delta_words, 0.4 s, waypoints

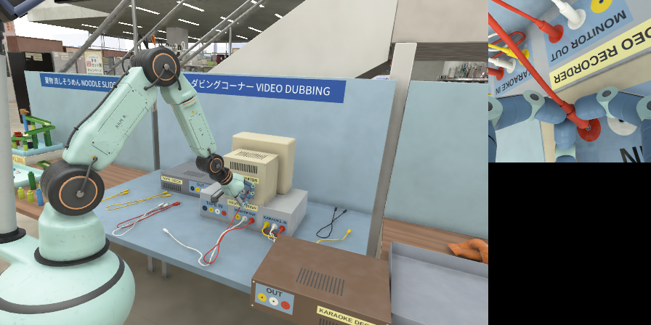R 32 473 1059, 55 71 45, -4 -51 86, 7, tips 0 -12 131, 13 6 133, -9 0 132. Base. Camera 622, 1 29 96, 100 -4 0

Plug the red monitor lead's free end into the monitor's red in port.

R right 1 up 13 away 2 tipaway 7 ccw 11 tipright 4 close 7t500506496i486493490m511499492 B500499500
